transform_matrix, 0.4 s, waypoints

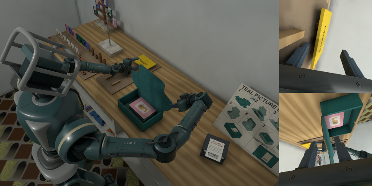R 566 -246 1073, 0 69 -73, -100 1 1, 40. L 744 305 907, 98 1 -21, 21 0 98, 72. Base. Camera -51 -691 1941, 43 53 -73, 77 -64 0
right matrix: -0.013 -1.000 0.003 0.566 -0.727 0.012 0.687 -0.246 -0.687 0.007 -0.727 1.073; gripper: 0.040
left matrix: -0.007 0.214 0.977 0.744 1.000 0.001 0.007 0.305 0.000 0.977 -0.214 0.907; gripper: 0.072
base: 0.000 0.000 0.000

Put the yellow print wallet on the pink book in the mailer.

left matrix: -0.007 0.218 0.976 0.754 1.000 0.002 0.006 0.304 0.000 0.976 -0.218 0.910; gripper: 0.073
